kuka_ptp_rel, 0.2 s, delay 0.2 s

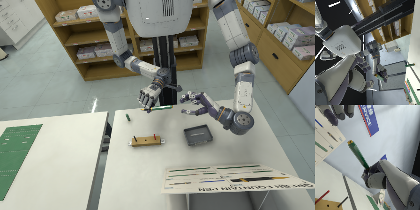R joints -10 7 -48 105 -93 -78 74, 428 -111 193, 63 -52 -58, 61 -14 78, 0, tips 35 65 104, 21 44 67, 6 40 64, -10 38 59, -22 37 55. L joints 34 25 -42 63 -49 107 8, 443 66 234, -4 -99 -12, 96 0 -29, 31, tips 15 -24 124, 24 -71 126, 6 -70 126, -10 -41 64, -22 -40 57. Torso joints 906. Base. Camera 863 4 755, -64 -7 -76, 2 99 -11

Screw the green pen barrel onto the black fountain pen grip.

R: PTP_REL {A1 0.05, A2 -0.16, A3 -0.09, A4 -0.14, A5 -0.11, A6 -0.06, A7 -0.07}
R: SET_index({index_x -0.2, index_y -0.5, index_z -1.9})
L: PTP_REL {A1 0.06, A2 -0.03, A3 0.06, A4 -0.15, A5 0.03, A6 0.13, A7 -0.04}
L: GRIP(31.7)
L: SET_ring({ring_x 0.0, ring_y 1.3, ring_z 1.2})
L: SET_little({little_x 1.0, little_y 0.7, little_z 1.6})
